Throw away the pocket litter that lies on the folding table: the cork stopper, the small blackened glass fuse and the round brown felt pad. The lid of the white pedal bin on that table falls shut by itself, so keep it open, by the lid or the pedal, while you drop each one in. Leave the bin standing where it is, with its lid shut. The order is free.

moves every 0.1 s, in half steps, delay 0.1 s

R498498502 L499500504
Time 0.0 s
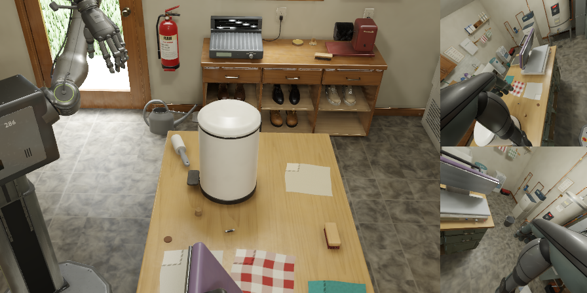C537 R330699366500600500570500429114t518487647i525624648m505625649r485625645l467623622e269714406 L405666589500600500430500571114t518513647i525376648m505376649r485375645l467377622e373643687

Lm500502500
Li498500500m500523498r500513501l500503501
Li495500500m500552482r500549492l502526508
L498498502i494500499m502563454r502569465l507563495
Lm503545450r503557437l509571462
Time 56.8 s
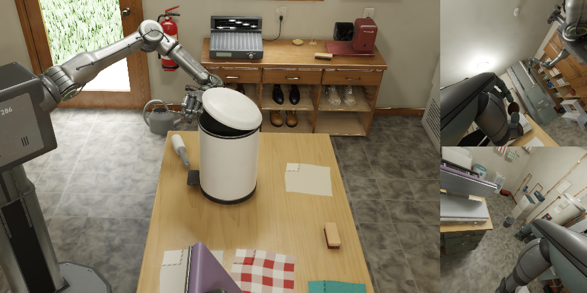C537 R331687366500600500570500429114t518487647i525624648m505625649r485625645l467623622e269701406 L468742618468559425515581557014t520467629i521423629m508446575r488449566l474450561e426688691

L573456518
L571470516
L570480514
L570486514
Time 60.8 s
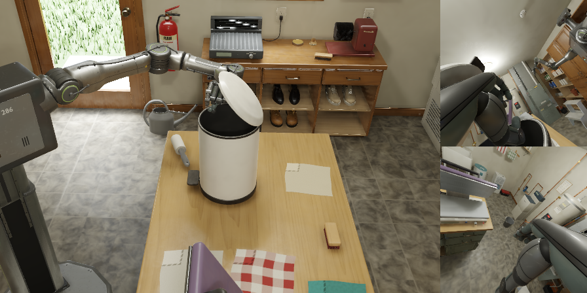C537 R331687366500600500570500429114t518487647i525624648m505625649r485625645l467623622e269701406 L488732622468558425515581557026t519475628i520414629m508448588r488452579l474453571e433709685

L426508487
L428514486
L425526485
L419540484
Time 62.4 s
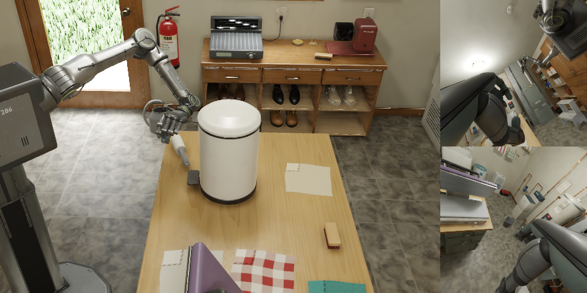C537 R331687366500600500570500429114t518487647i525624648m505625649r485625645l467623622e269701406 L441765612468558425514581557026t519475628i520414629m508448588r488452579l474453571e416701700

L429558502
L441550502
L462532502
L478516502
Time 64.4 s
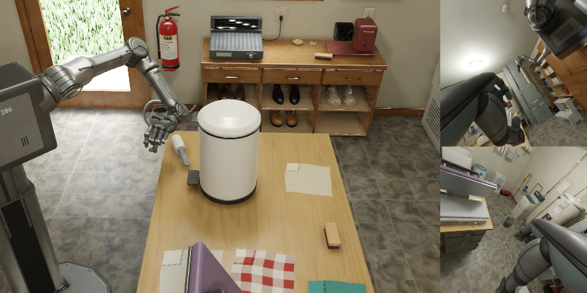C537 R331687366500600500570500429114t518487647i525624648m505625649r485625645l467623622e269701406 L429776613468558425515581557026t519475628i520414629m508448588r488452579l474453571e405713706

done
